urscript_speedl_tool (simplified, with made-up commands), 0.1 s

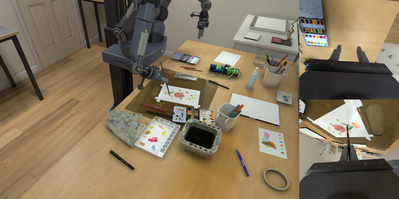R 90 607 914, 72 61 34, -63 35 70, 7. L 395 566 1475, 0 100 0, 49 0 87, 50. Base. Camera 1438, 0 63 78, 100 -1 0

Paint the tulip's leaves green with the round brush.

right: speedl(in_tool([-0.002, 0.035, -0.018, 0.00, 0.00, 0.00]), a=5)
right: rq_move(254)
left: speedl(in_tool([0.000, 0.000, 0.000, 0.00, 0.00, 0.00]), a=5)
left: rq_move(139)
set_base([0.000, 0.000, 0.00])
